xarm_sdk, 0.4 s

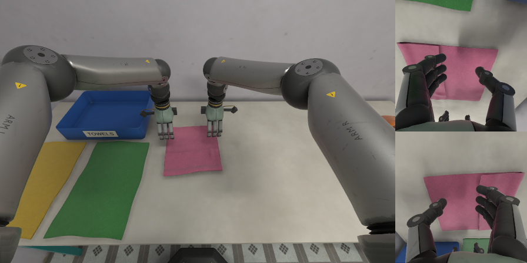R 657 -71 102, 0 1 -100, -100 -7 0, 57, tips 0 -38 145, 23 37 147, 0 37 147, -23 37 147. L 642 139 103, -1 0 -100, 100 7 -1, 57, tips 0 38 145, 23 -37 147, 0 -37 147, -23 -37 147. Base. Head 0 48. Camera 134 0 664, 67 0 -75, 0 -100 0
right.set_servo_cartesian([657.5, -70.7, 101.7, 179.8, 0.7, -85.8])
right.set_gripper_position(386)
right.move_thumb(0.0, -38.0, 144.9)
right.move_index(23.0, 37.0, 146.9)
right.move_middle(0.0, 37.0, 147.0)
right.move_ring(-23.0, 37.0, 147.1)
left.set_servo_cartesian([641.9, 138.7, 103.0, -179.5, 0.2, 93.9])
left.set_gripper_position(386)
left.move_thumb(0.0, 37.9, 145.2)
left.move_index(23.0, -36.9, 146.8)
left.move_middle(0.0, -37.0, 146.8)
left.move_ring(-23.0, -37.1, 146.8)
base.move(0.0, 0.0, 0.0)
head.move(-0.1, 48.0)

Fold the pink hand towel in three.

right.set_servo_cartesian([659.4, -71.2, 100.1, 179.7, 0.7, -85.8])
right.set_gripper_position(392)
right.move_thumb(0.0, -38.4, 145.0)
right.move_index(23.0, 37.4, 146.9)
right.move_middle(0.0, 37.4, 147.0)
right.move_ring(-23.0, 37.3, 147.1)
left.set_servo_cartesian([643.9, 138.2, 101.1, -179.6, 0.2, 93.9])
left.set_gripper_position(391)
left.move_thumb(0.0, 38.4, 145.2)
left.move_index(23.0, -37.3, 146.8)
left.move_middle(0.0, -37.4, 146.8)
left.move_ring(-23.0, -37.4, 146.9)
base.move(49.3, 4.9, 0.3)
